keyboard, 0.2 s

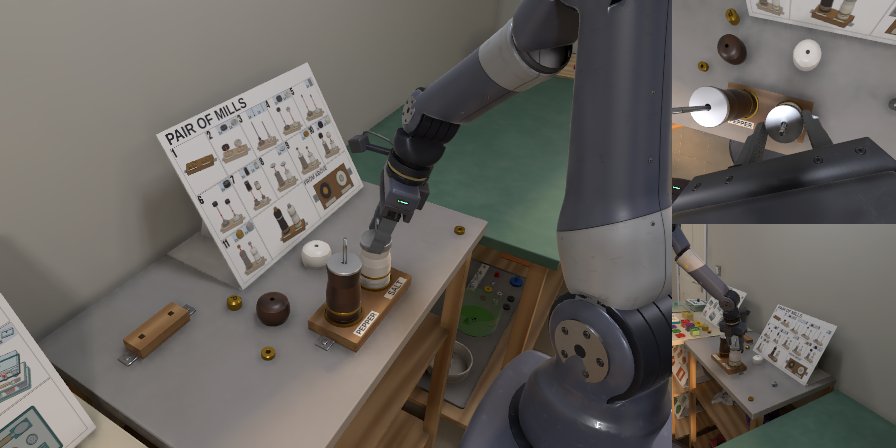R 71 528 714, -30 95 1, 5 1 100, 52. Base. Camera 648, 0 58 82, 100 -1 0

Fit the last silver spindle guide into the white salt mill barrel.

> f5 x10
